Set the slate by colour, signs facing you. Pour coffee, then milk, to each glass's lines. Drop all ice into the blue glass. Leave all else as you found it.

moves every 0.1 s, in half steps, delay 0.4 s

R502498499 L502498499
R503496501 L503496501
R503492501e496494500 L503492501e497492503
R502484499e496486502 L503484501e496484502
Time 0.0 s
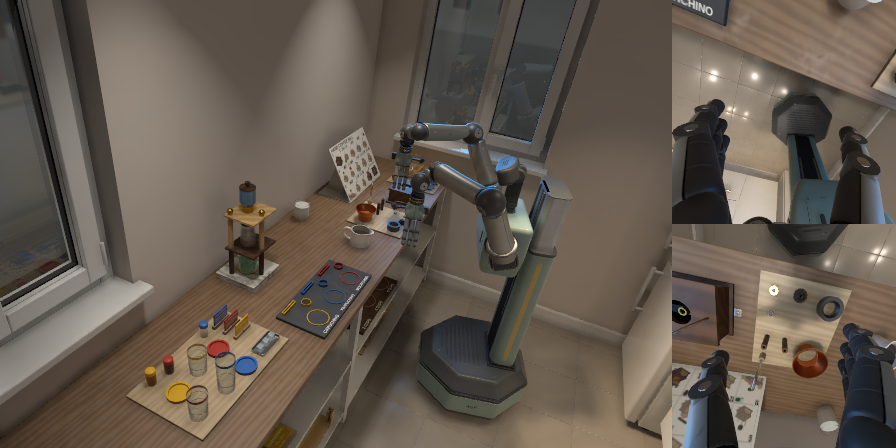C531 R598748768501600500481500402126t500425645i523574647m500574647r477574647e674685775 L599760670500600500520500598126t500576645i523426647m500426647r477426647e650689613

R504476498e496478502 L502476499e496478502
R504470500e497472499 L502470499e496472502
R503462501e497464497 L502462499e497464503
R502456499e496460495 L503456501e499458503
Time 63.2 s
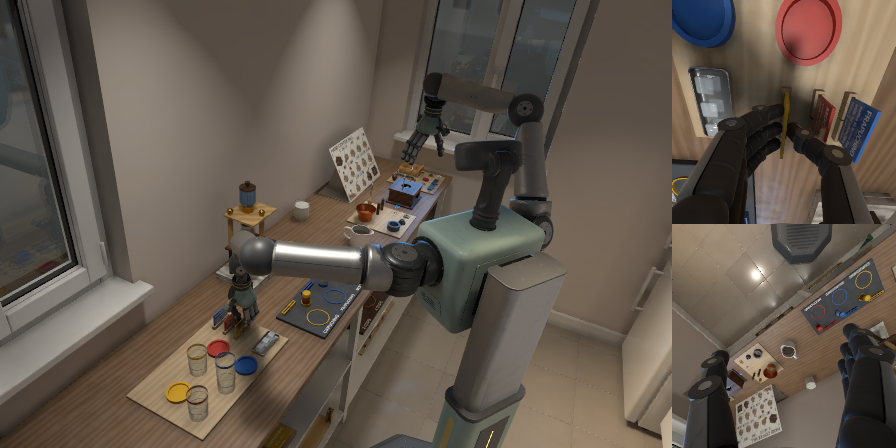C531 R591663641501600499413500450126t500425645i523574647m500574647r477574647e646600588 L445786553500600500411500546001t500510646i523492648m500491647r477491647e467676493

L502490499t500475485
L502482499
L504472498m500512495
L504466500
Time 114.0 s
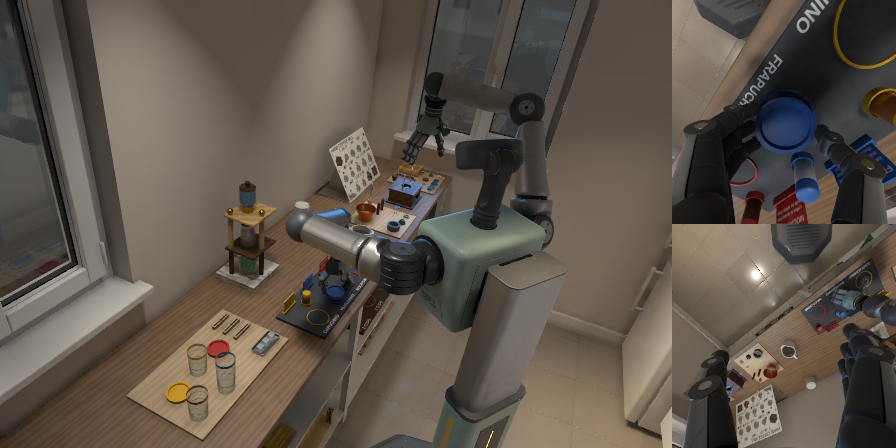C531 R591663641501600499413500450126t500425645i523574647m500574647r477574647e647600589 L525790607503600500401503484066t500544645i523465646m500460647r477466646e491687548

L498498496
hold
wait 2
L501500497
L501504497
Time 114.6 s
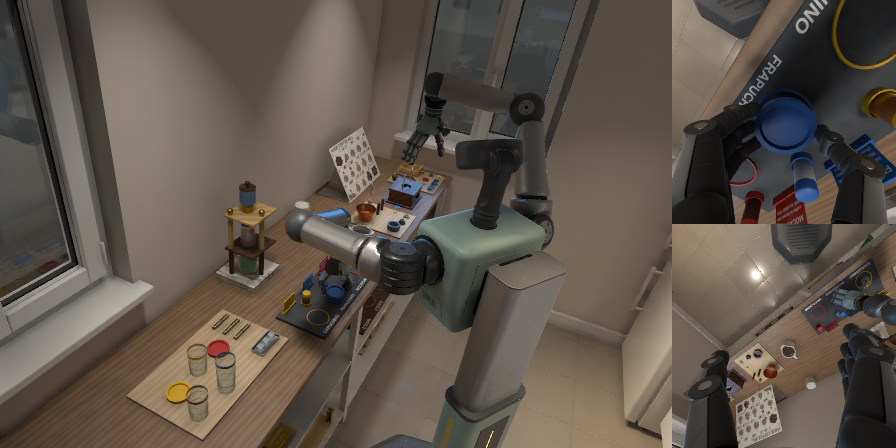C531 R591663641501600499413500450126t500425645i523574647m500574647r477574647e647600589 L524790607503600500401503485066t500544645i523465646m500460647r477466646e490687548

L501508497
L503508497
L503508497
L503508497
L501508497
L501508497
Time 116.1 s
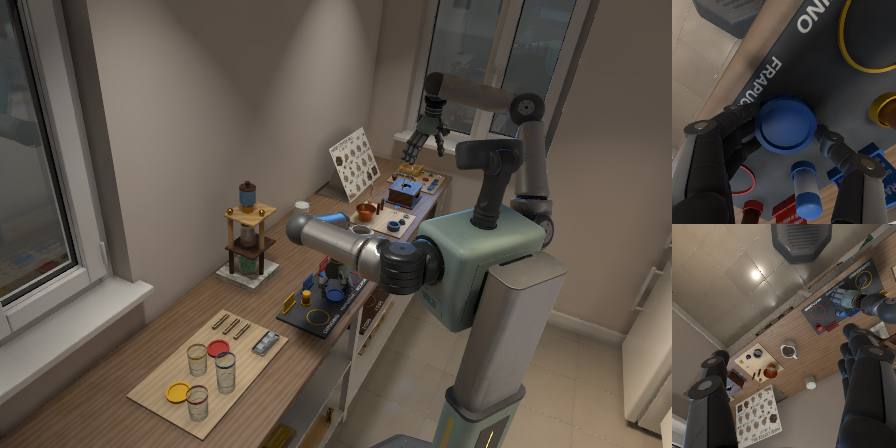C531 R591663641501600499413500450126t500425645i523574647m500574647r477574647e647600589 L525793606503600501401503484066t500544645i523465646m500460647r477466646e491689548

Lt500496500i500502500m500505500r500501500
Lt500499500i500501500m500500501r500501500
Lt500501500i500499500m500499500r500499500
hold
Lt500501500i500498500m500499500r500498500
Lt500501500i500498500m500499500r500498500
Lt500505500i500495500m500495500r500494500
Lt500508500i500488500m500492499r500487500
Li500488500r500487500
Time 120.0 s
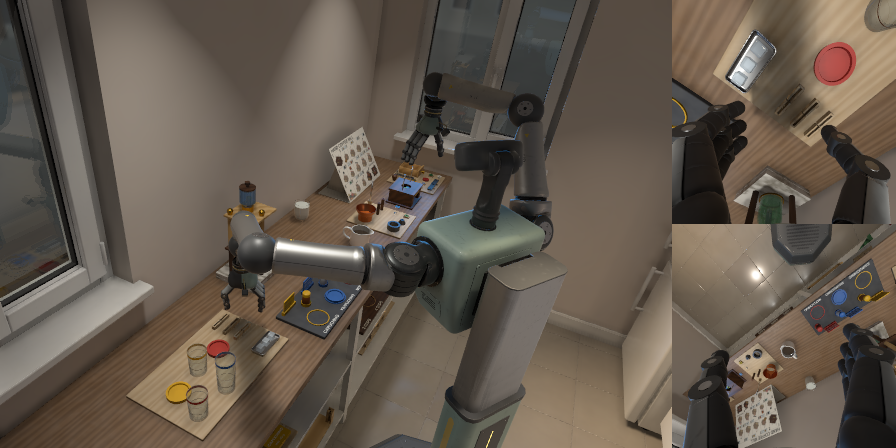C531 R591663641501600499413500450126t500425645i523574647m500574647r477574647e646600589 L442767548502600501401502484087t500553645i523448646m500448646r477448646e468670483

L443488396499500503500
L447492396
L453496394
L457512401
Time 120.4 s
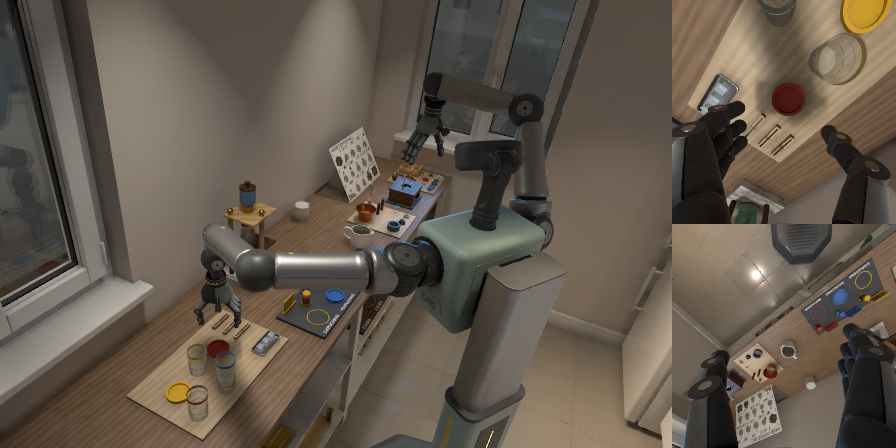C531 R591663640501600499413500450126t500425645i523574647m500574647r477574647e646600589 L427765526501600501401502484087t500553645i523448646m500448646r477448646e469673470

L465532408
L471554419
L477574434
L485578452
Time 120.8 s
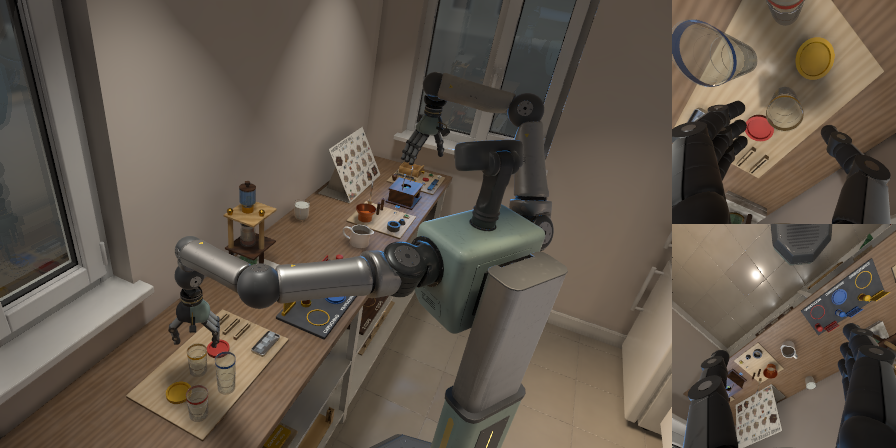C531 R591663640501600499413500450126t500425645i523574647m500574647r477574647e646600589 L416766504501600501401501484087t500553645i523448646m500448646r477448646e472675460

L491570467
L497552482
L501532491
L502512499501500502500
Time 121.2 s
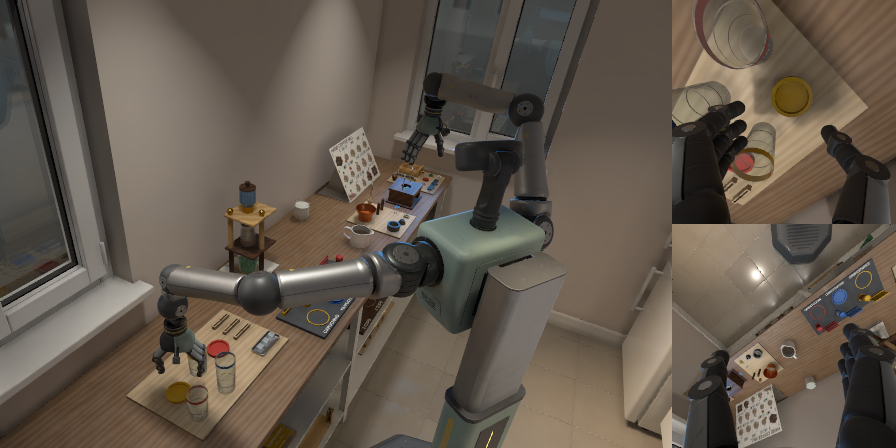C531 R591663640501600499413500450126t500425645i523574647m500574647r477574647e646600589 L411779490501600500401501484087t500553645i523448646m500448646r477448646e472678460

L504502498
hold
hold
hold
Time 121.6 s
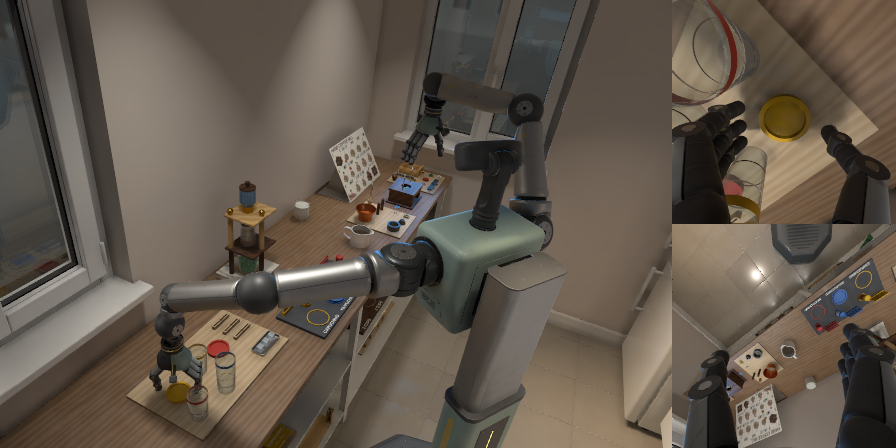C531 R591663641501600499413500450126t500425645i523574647m500574647r477574647e646600589 L409789487501600500401501484087t500553645i523448646m500448646r477448646e471681463

hold
hold
L505496502
hold
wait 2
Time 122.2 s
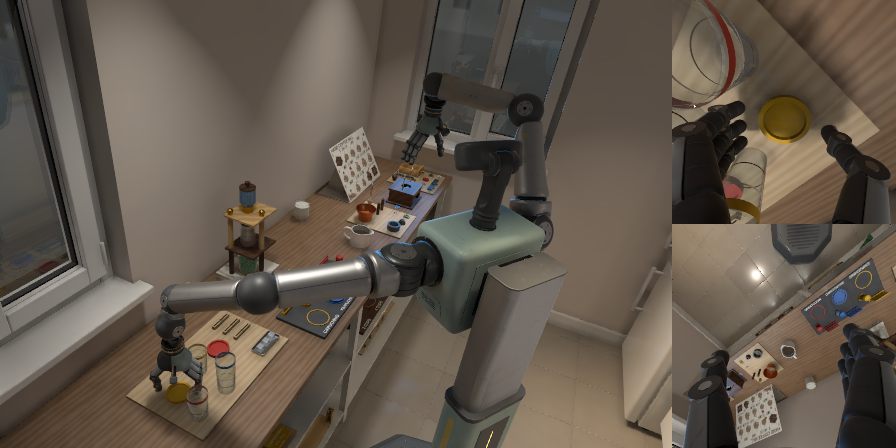C531 R591663641501600499413500450126t500425645i523574647m500574647r477574647e646600589 L409789487500600500401500484087t500553645i523448646m500448646r477448646e471681463

L500502500
L501508502500502500500
L502518504501502497500
L502522504
L501520502499500498500
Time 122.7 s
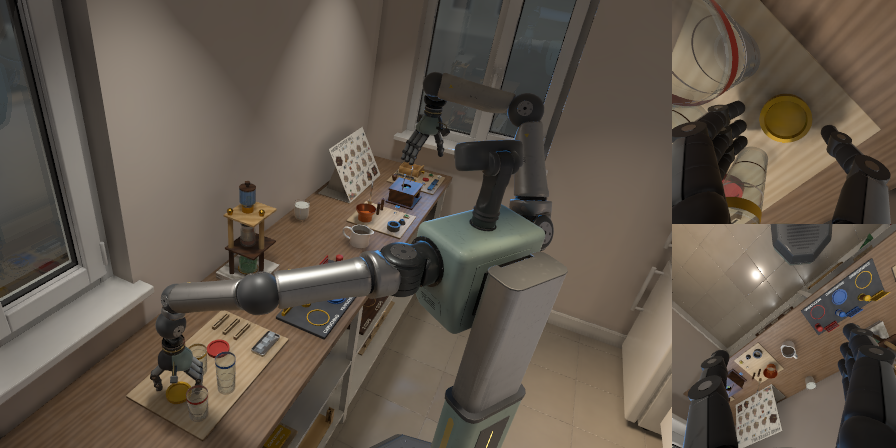C531 R591663641501600499413500450126t500425645i523574647m500574647r477574647e646600589 L410789487500600500401500484087t500553645i523448646m500448646r477448646e471681463

L502512499
L504504498
hold
hold
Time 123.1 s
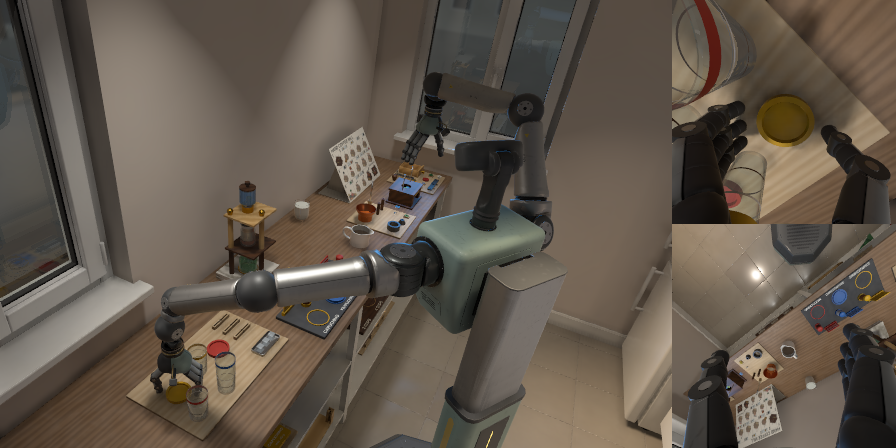C531 R591663641501600499413500450126t500425645i523574647m500574647r477574647e646600589 L409793488502600501401502485087t500553645i523448646m500448646r477448646e470682467

Lt500497500i500502500m500502500r500503500
Lt500493500i500506500m500506500r500506500
Lt500490500i500509500m500509500r500510500
Lt500489500i500511500m500511500r500511500
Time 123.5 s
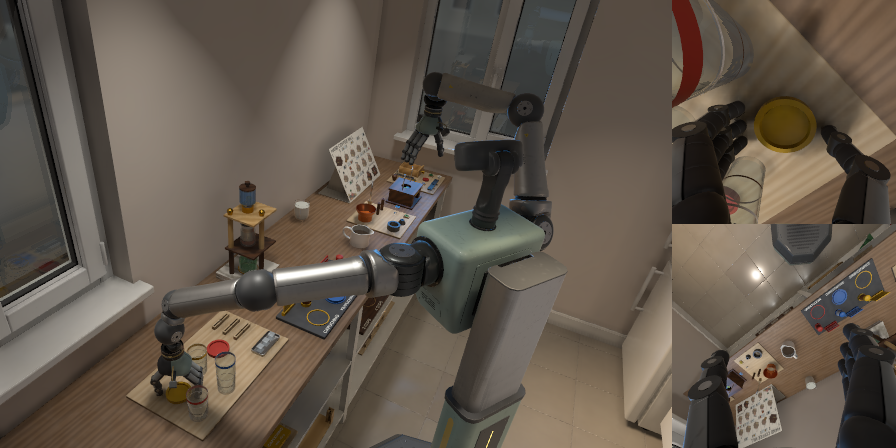C531 R591663641501600499413500450126t500425645i523574647m500574647r477574647e646600589 L409795488502600500401502485087t500553645i523448646m500448646r477448646e470683468

Li500505500m500505500r500506500
Li500505500m500505500r500505500
Lt500504500i500501500m500502500r500501500
Lt500498500i500504500m500506500r500503500
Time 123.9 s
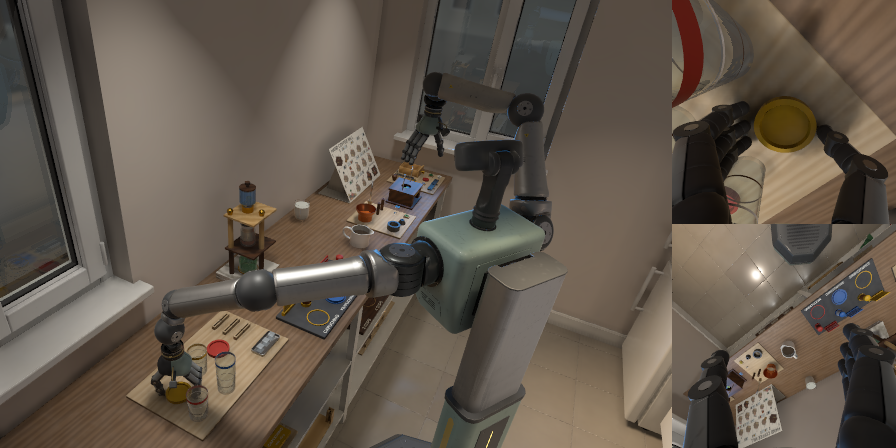C531 R591663641501600499413500450126t500425645i523574647m500574647r477574647e646600589 L409795488502600500401502485071t500545645i523456646m500457646r477457646e470683468

Lt500491500i500506500m500509500r500506500
Lt500488499
L502496499t500484498i500509499m500512499r500509499
L502490499i500509499m500514499r500508499
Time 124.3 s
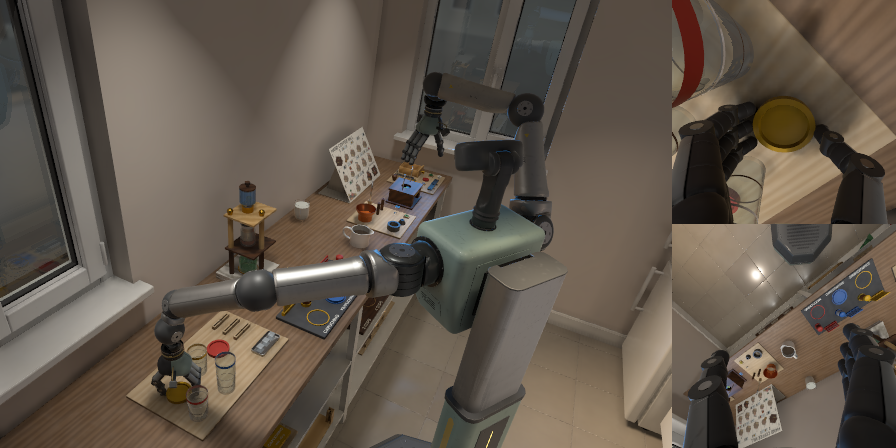C531 R591663641501600499413500450126t500425645i523574647m500574647r477574647e646600589 L409795488502600500401502485070t500545645i523460646m500458646r477461646e470683468

L504484500t500487498i500508499r500506499
L504472500t500489499i500506499m500512499r500504500
L504464498t500491499i500505499m500511499r500502500
L502468499t500492499i500504499m500510499
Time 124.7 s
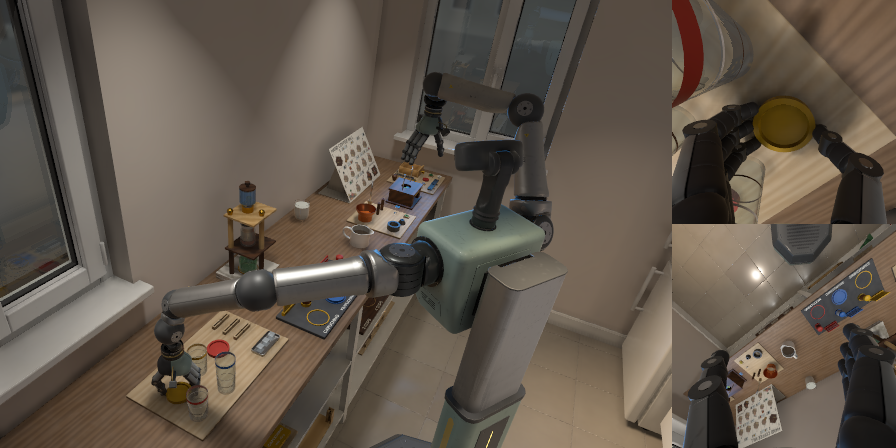C531 R591663641501600499413500450126t500425645i523574647m500574647r477574647e646600589 L409795488502600500401502485067t500542645i523464646m500458647r477466646e470683468

L504478500t500493499i500503500r500501500
L504488498
hold
Lt500492500
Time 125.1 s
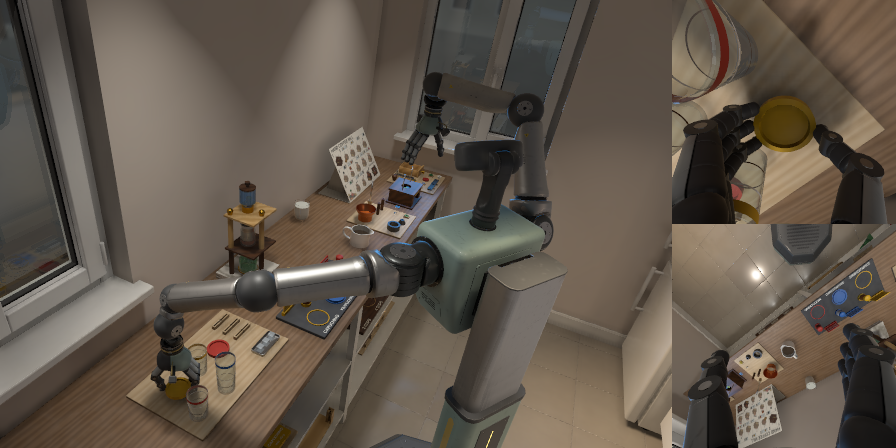C531 R591663641501600499413500450126t500425645i523574647m500574647r477574647e646600589 L409789488502600500401502485067t500543645i523465646m500459647r477467646e471681465

hold
hold
L503490501
L503480501t500491499
L506464504r500502500
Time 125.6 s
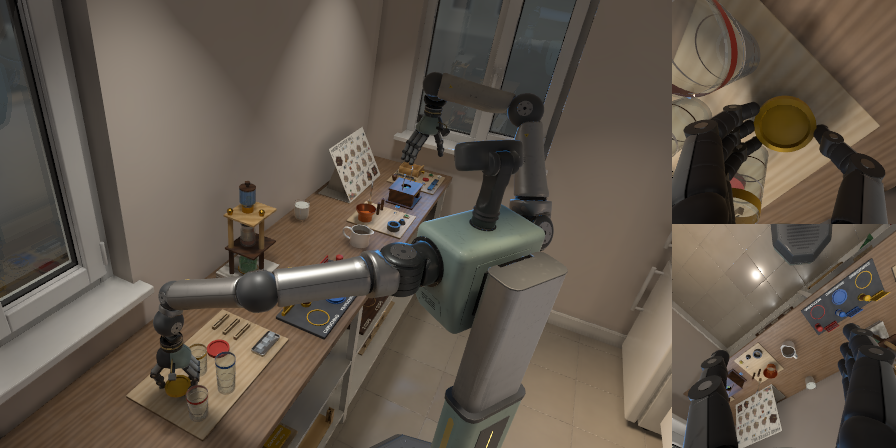C531 R591663641501600499413500450126t500425645i523574647m500574647r477574647e646600589 L409788488502600500401502485067t500544645i523464647m500459647r477467646e471681465

L513448510
L521430524
L528420536
L539420553
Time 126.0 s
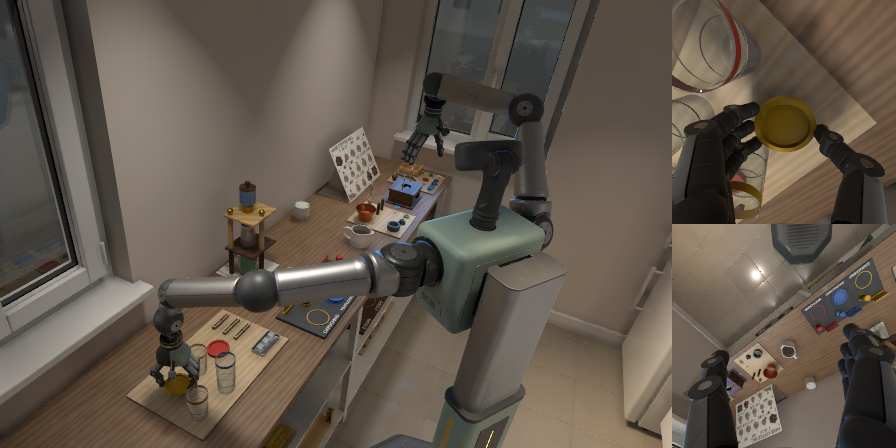C531 R591663641501600499413500450126t500425645i523574647m500574647r477574647e646600589 L409784488502600500401502485067t500544645i523464647m500459647r477467646e471680463

L549430568
L560452579t500493500m500509499r500501500
L567478585501500497500
L575498588
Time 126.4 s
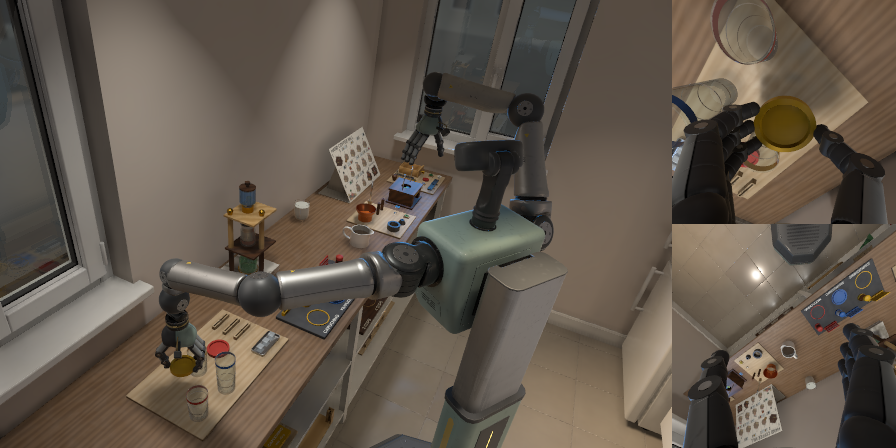C531 R591663640501600499413500450126t500425645i523574647m500574647r477574647e646600589 L415768496502600500401502485067t500543645i523464647m500459647r477467646e473677457

L576512586t500491500
L579522582t500490499
L581524582m500509499
L583524583
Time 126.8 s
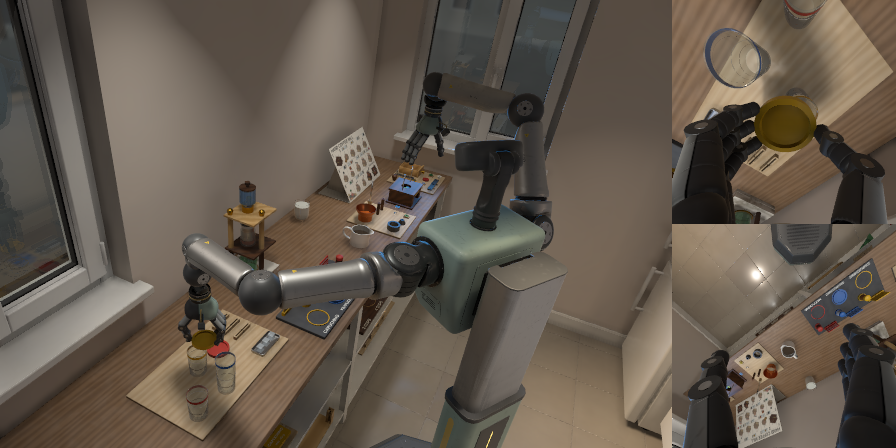C531 R591663641501600499413500450126t500425645i523574647m500574647r477574647e646600589 L428762514502600501401502485067t500544645i523465647m500459647r477467646e472676459

L584522580t500492499
L587522575
L590524571e488498561
L592524573e489498569
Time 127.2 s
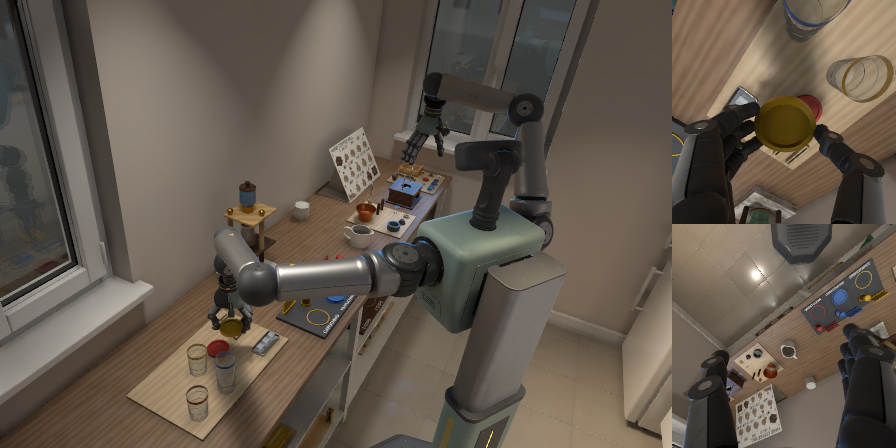C531 R591663641501600499413500450126t500425645i523574647m500574647r477574647e646600589 L445768532502600500401502485067t500543645i523464647m500459647r477467646e470676467

L593522570
L595522565t500493500
L597524564
L598524561
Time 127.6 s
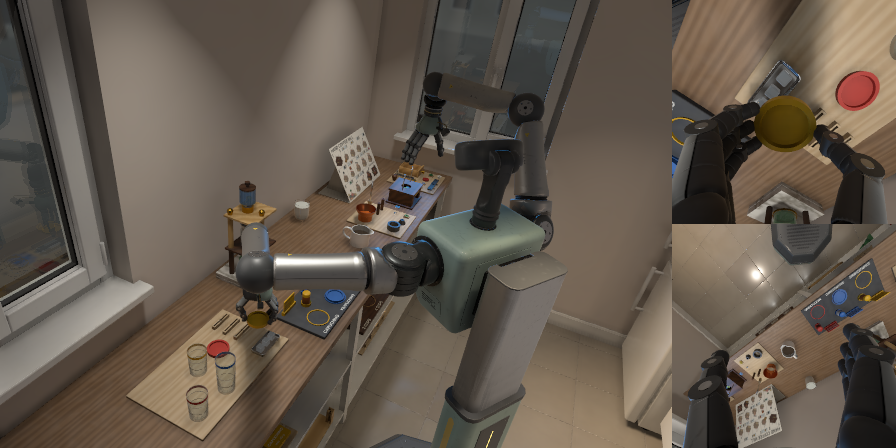C531 R591663641501600499413500450126t500425645i523574647m500574647r477574647e647600589 L462773547502600501401502485067t500544645i523465647m500459647r477467646e468676476

L601524558t500491500e510514593
L600524554e515514589
L597526551t500491499e520522587
L579528539e521524573
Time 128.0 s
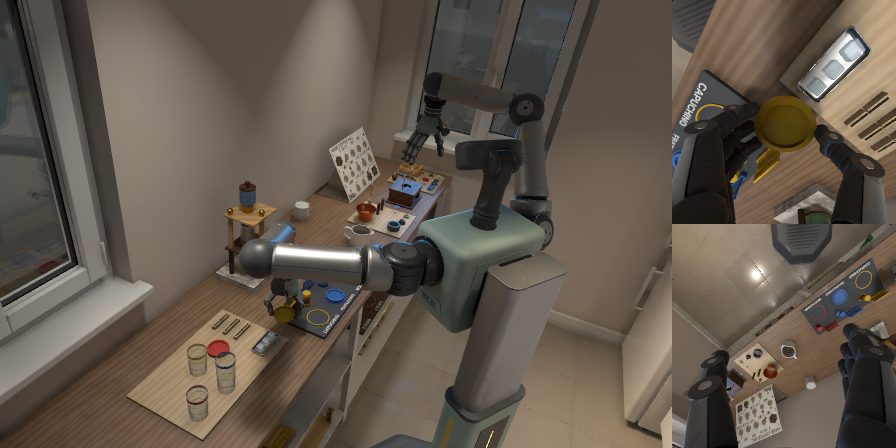C531 R591663641501600499413500450126t500425645i523574647m500574647r477574647e647600589 L485779563503600501401503485067t500544645i523465647m500459647r477467646e467679497

L559526528e518518555
L534522514
L516514507
hold
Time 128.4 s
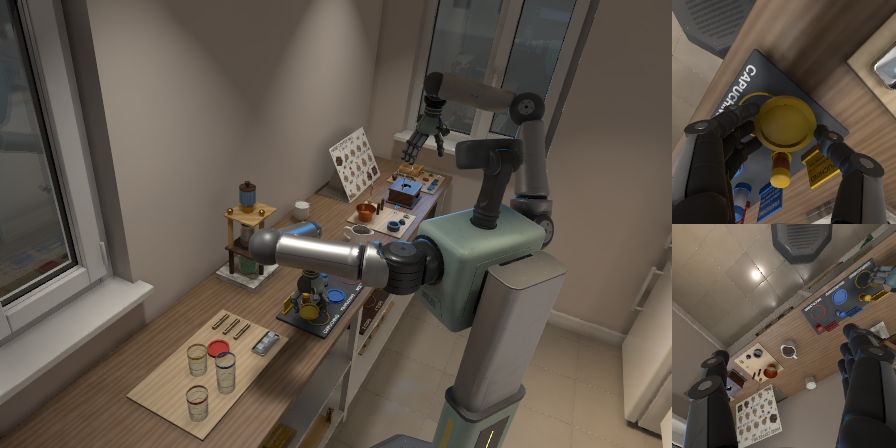C531 R591663641501600499413500450126t500425645i523574647m500574647r477574647e647600589 L505785574503600501401503485067t500544645i523465647m500459647r477467646e471683515

Lt500492500
L501498497t500493500
hold
Lt500492500
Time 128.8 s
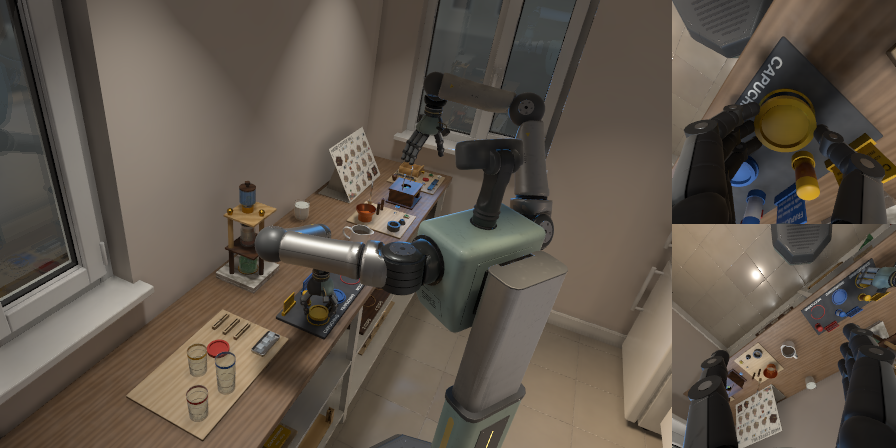C531 R591663641501600499413500450126t500425645i523574647m500574647r477574647e647600589 L509789576503600501401503485067t500544645i523465647m500459647r477467646e473685519

Lt500491499
Lt500490499
L499498498
Lt500491499
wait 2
L502502499t500493500
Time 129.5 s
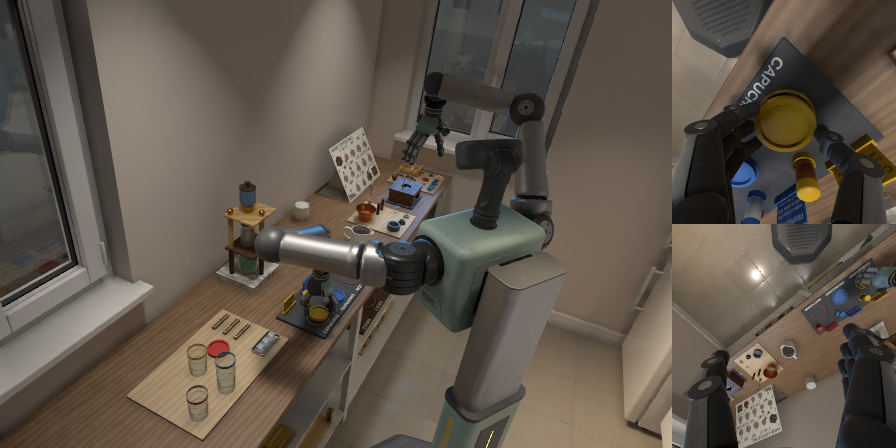C531 R591663641501600499413500450126t500425645i523574647m500574647r477574647e647600589 L509789576503600501401503485067t500544645i523465647m500459647r477467646e473685519

L502506499
L502508499
L502508499t500491500
L500508500t500490499
L500508500
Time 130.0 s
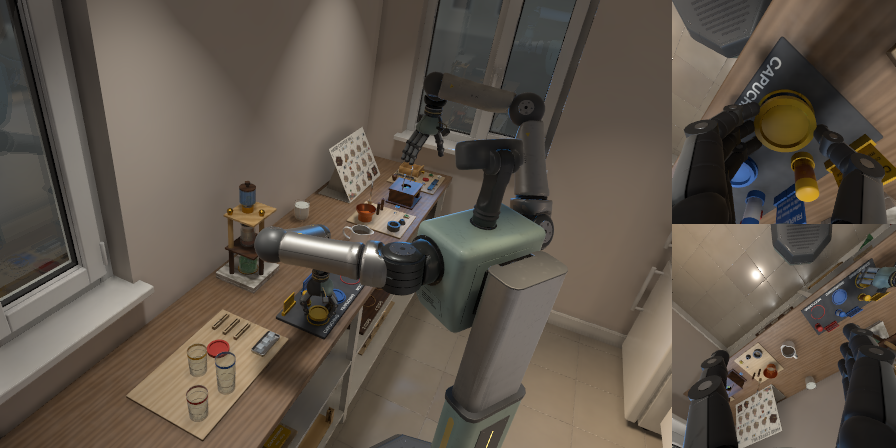C531 R591663641501600499413500450126t500425645i523574647m500574647r477574647e647600589 L509790576503600501401503485067t500544645i523465647m500459647r477467646e473685519

L502508499m500510499
L502510499t500491499
L502506499
L502502499
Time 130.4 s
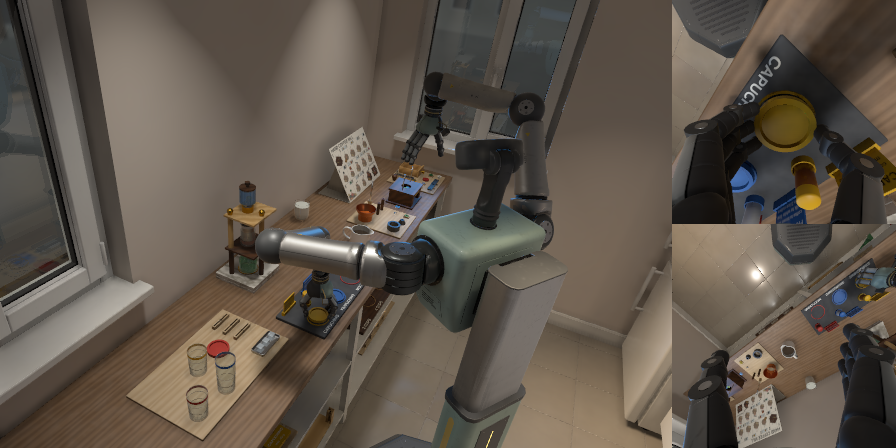C531 R591663641501600499413500450126t500425645i523574647m500574647r477574647e647600589 L509792576503600501401503485067t500544645i523465647m500459647r477467646e473687519

L502498499t500492500m500509500
hold
hold
Lm500509499
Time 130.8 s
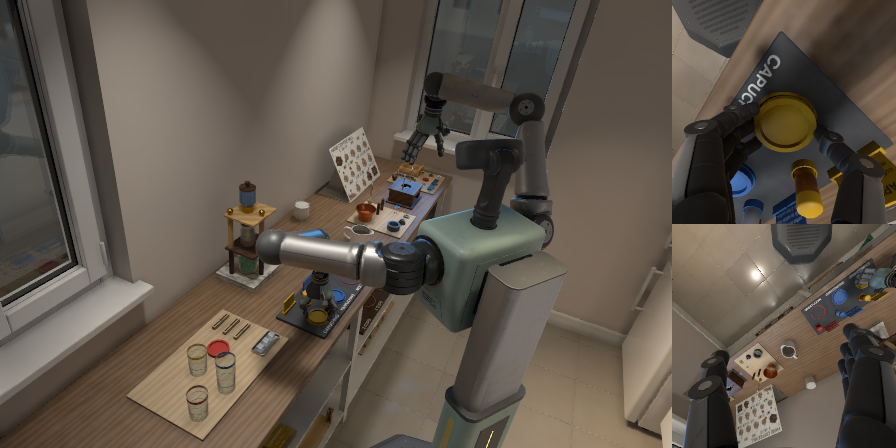C531 R591663641501600499413500450126t500425645i523574647m500574647r477574647e647600589 L509793576503600501401503485067t500544645i523465647m500459647r477467646e473687519

hold
hold
Lt500496500i500501500m500504500
Lt500499500i500500501m500500501r500499500
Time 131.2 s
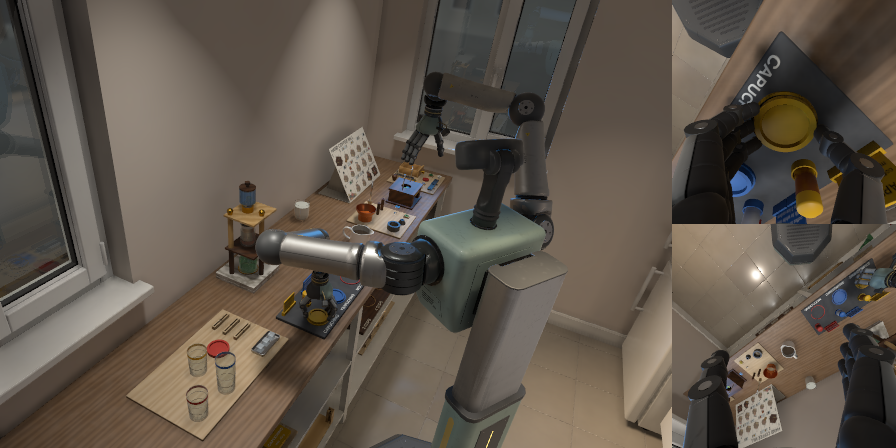C531 R591663641501600499413500450126t500425645i523574647m500574647r477574647e647600589 L509793576503600501401503485067t500544645i523465647m500459647r477467646e473687520

Lt500501500i500499500m500499500
Li500499500r500499500
Lt500501500i500498500m500499500r500499500
Lt500501500m500499500r500498500
Lt500505500i500495500m500495500r500493500
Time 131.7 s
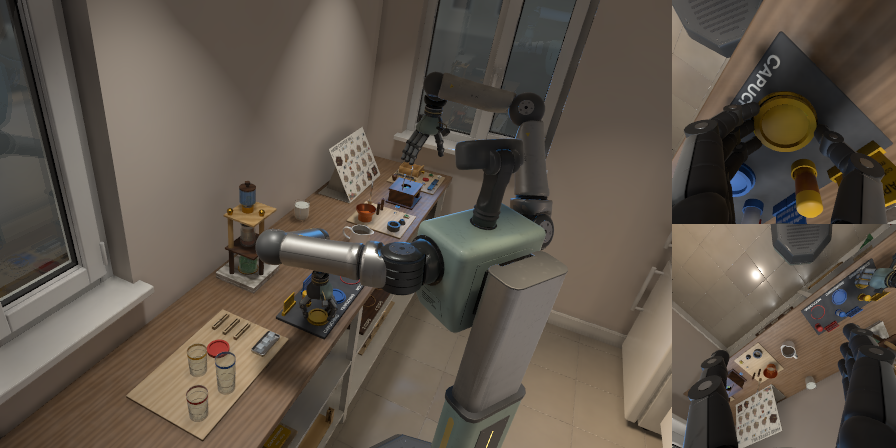C531 R591663641501600499413500450126t500425645i523574647m500574647r477574647e647600589 L509793576503600501401503485069t500545645i523464647m500458647r477466646e473687520

Lt500508500i500488500m500492500r500486500
Li500488500r500486500
Lm500496499
Lt500501499m500499499
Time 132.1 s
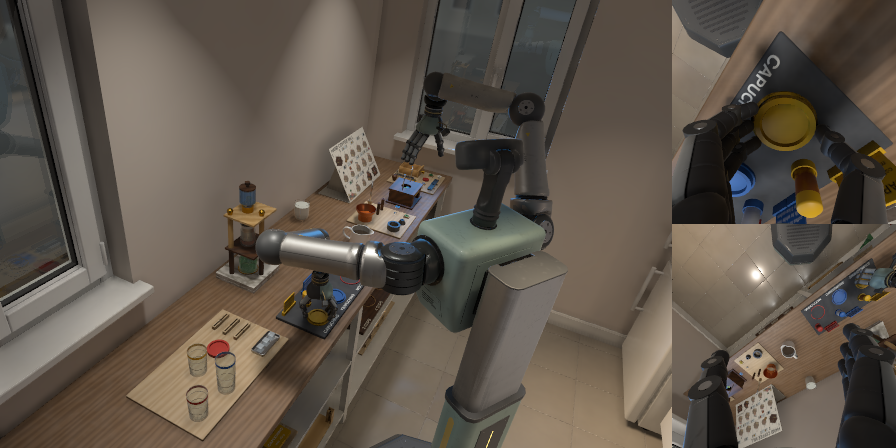C531 R591663641501600499413500450126t500425645i523574647m500574647r477574647e647600589 L509793576503600501401503485073t500546645i523462647m500456647r477464646e473687520

hold
L501494497t500499500
L499488498
L488478492
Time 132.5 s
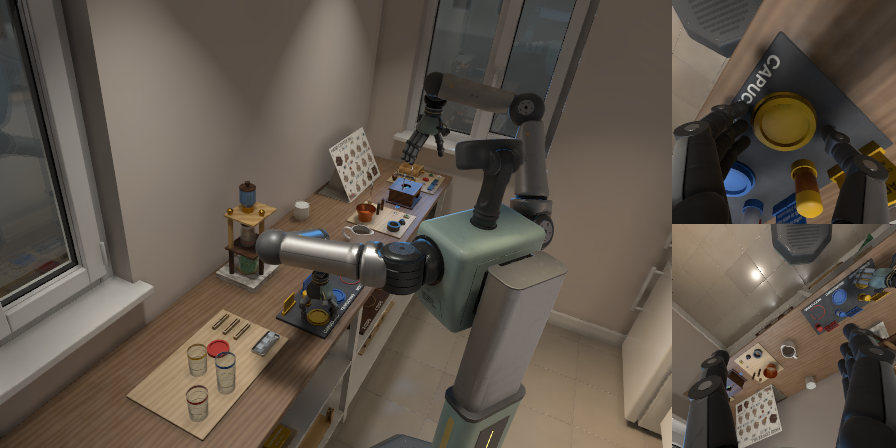C531 R591663641501600499413500450126t500425645i523574647m500574647r477574647e647600589 L509793576503600501401503485085t500553645i523450647m500450647r477451646e473687520

L474468483
L451462470500502500500t500502500i500498500m500498500r500498500
L426462457500506500500
L409468446498506501500r500498500
L401474443498506501500
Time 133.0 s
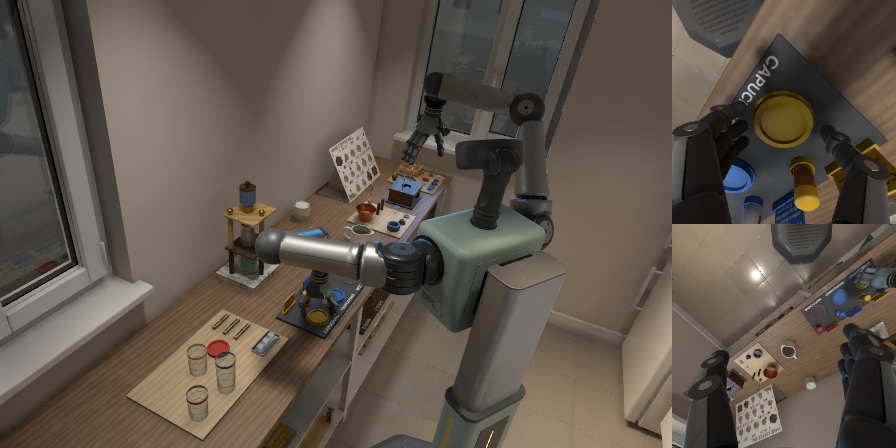C531 R591663641501600499413500450126t500425645i523574647m500574647r477574647e647600589 L508791576503600501401503485085t500552645i523450647m500450647r477450646e473686518

L396480441499506503500e490480427
L397484443501506502500e494480433
L396490441501506502500
L398496440499506503500
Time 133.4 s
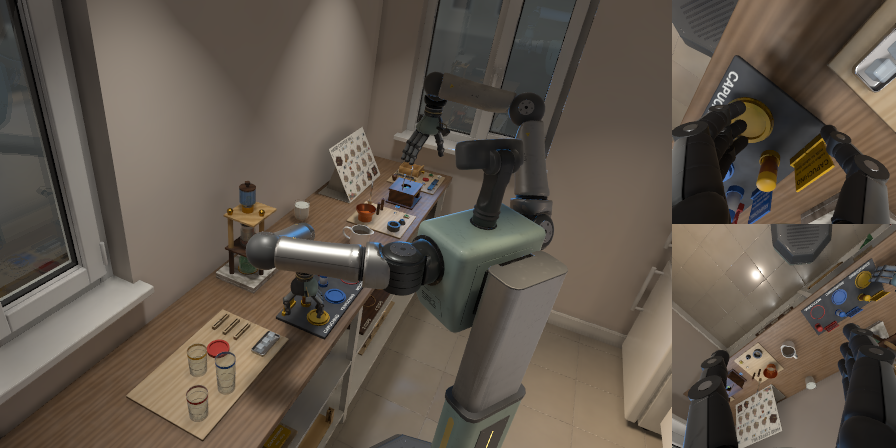C531 R591663641501600499413500450126t500425645i523574647m500574647r477574647e647600589 L490783566503600500401503489087t500553645i523449647m500448647r477449647e468680499

L395502439499506503500
L396506441499508503500
L397512443499508503500
L399518444501506502500
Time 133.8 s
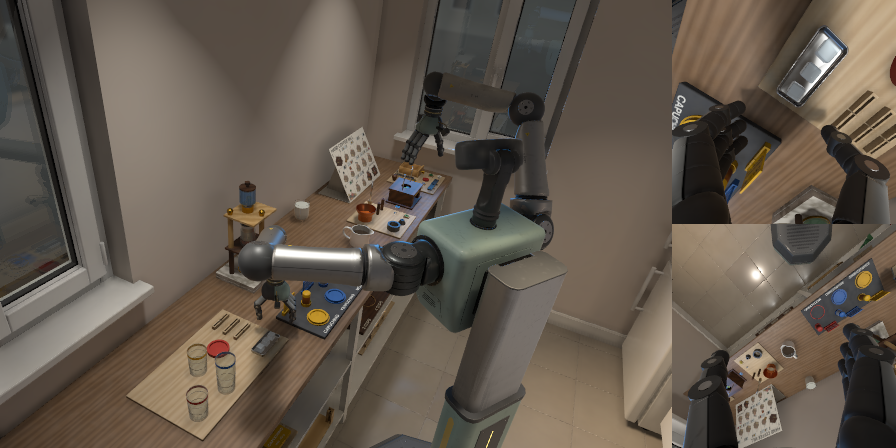C531 R591663641501600499413500450126t500425645i523574647m500574647r477574647e647600589 L467781553502600501400502493088t500553645i523449647m500448647r477448647e467678485

L410522448501504502500
L425524455499504503500
L452520472499504503500
L476516484e498504516
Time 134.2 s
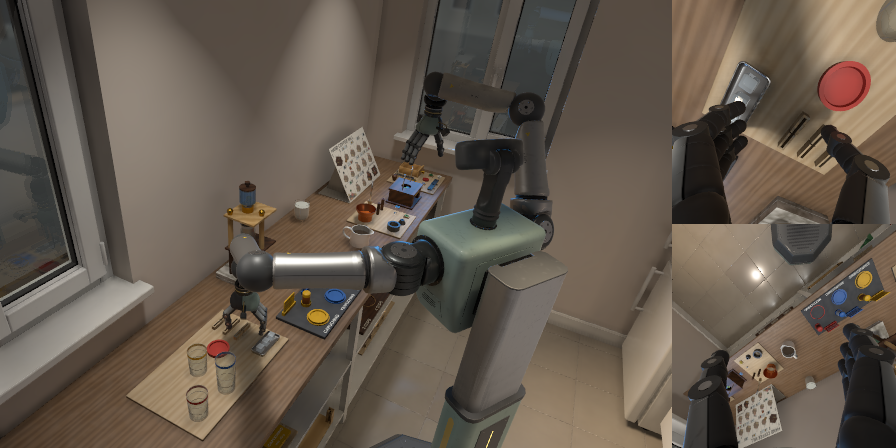C531 R591663640501600499413500450126t500425645i523574647m500574647r477574647e647600589 L446782542501600500400501498088t500553645i523449647m500448647r477448647e468678479

L491508493e499496513
L499500498501500502500e499500507
hold
hold
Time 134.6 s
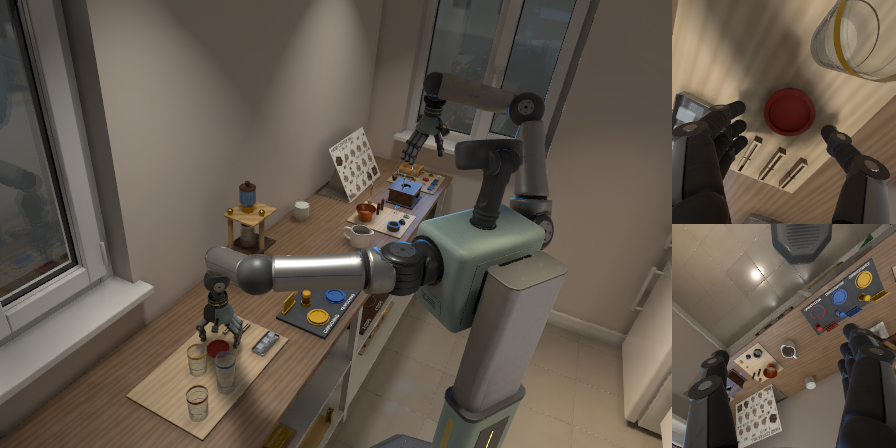C531 R591663641501600499413500450126t500425645i523574647m500574647r477574647e647600589 L429788532501600500400501501088t500554645i523449647m500448647r477448647e468681480

hold
hold
hold
L504496500
